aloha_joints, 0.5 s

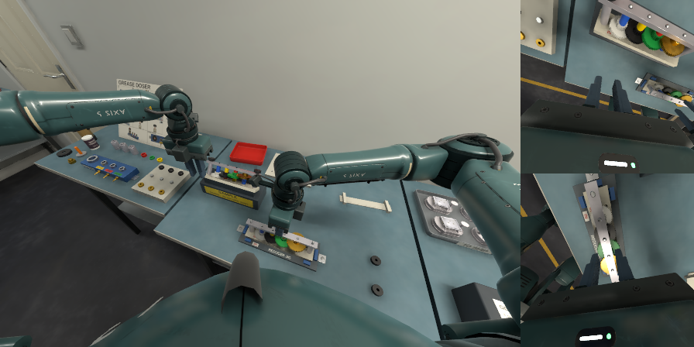R joints 81 33 -95 120 -102 85 -157, 346 -81 105, 0 0 -100, 91 -42 0, 28. L joints 102 34 -106 92 -81 81 -142, 497 154 182, 0 0 -100, -30 -95 0, 21. Torso joints 431. Base. Camera 111 -6 542, 71 -5 -70, -7 -100 0
[1.775, 0.596, -1.844, 1.603, -1.406, 1.412, -2.478, 0.19, 1.410, 0.571, -1.656, 2.099, -1.776, 1.488, -2.732, 0.26, 0.431, 0.000, 0.000, 0.000]

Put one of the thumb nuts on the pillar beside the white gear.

[1.775, 0.596, -1.844, 1.603, -1.406, 1.412, -2.478, 0.19, 1.416, 0.572, -1.650, 2.101, -1.766, 1.494, -2.733, 0.26, 0.431, 0.000, 0.000, 0.000]
